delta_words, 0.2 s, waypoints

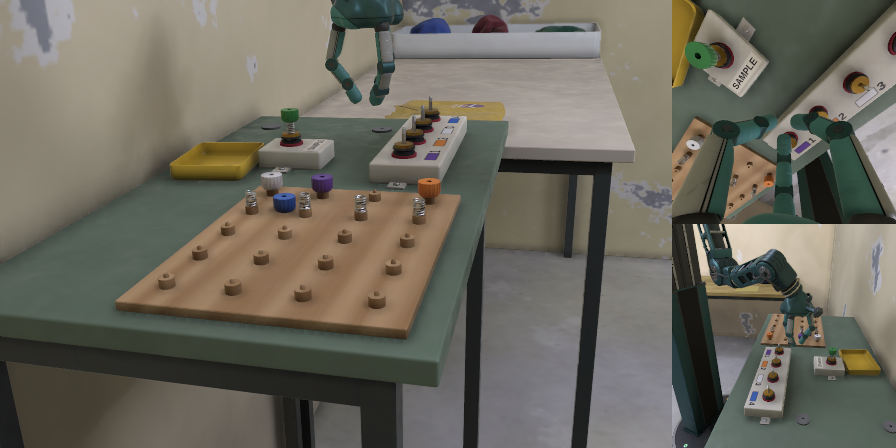R 40 184 1052, 0 100 1, 100 0 -7, 20, tips 0 -18 153, 16 9 152, -16 9 153. Base. Camera 292, -1 34 94, 100 4 0

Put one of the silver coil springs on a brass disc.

R left 29 near 44 cw 1 close 1t500501500i500500500m501500500 B501500500
